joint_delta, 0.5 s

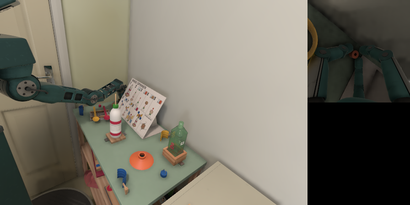R joints 12 57 43 14 -62 87, 770 -191 23, 42 -57 -71, -50 -80 34, 20, tips 0 -22 152, 9 5 153, -19 11 153. Torso joints 478. Base. Camera -305 -602 587, 88 19 -43, 26 -96 11

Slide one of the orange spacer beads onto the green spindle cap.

R500500500500500500487t500508498i496498497m509495497 B500500500
